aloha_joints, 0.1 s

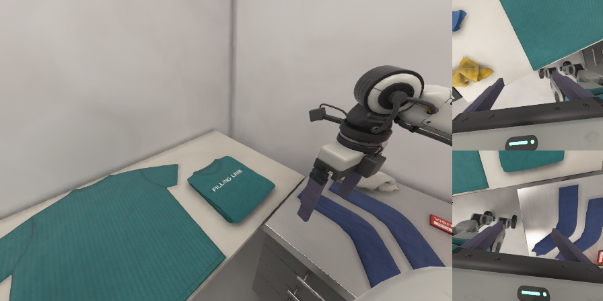R joints 99 91 -75 135 -72 107 -134, 271 -359 1067, 0 0 -100, 1 -100 0, 128. L joints 108 92 -84 135 108 -107 46, 270 361 1067, 0 0 -100, 0 -100 0, 128. Torso joints 401. Base. Head -26 34. Camera 150 -39 1388, 74 -36 -57, -44 -90 0
[1.889, 1.610, -1.461, 2.359, 1.877, -1.874, 0.797, 1.00, 1.724, 1.596, -1.303, 2.355, -1.263, 1.869, -2.345, 1.00, 0.401, 0.000, 0.000, 0.000, -0.451, 0.601]

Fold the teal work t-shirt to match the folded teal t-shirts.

[1.889, 1.611, -1.461, 2.360, 1.877, -1.876, 0.797, 1.00, 1.725, 1.599, -1.302, 2.359, -1.263, 1.868, -2.343, 1.00, 0.401, 0.032, 0.002, 0.089, -0.451, 0.601]
